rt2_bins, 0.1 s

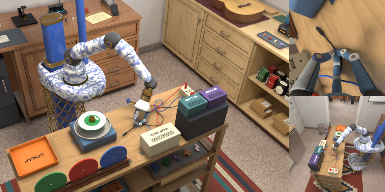R 560 78 15, 18 -55 -81, -24 78 -58, 0, tips 0 -7 147, 5 2 147, -5 2 146. Base. Camera 1574 -841 1385, -55 53 -64, 66 75 5

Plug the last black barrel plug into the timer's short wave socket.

0 122 132 128 128 128 135 206 128 128 128 128 128 128 128 128 128 128 128 128
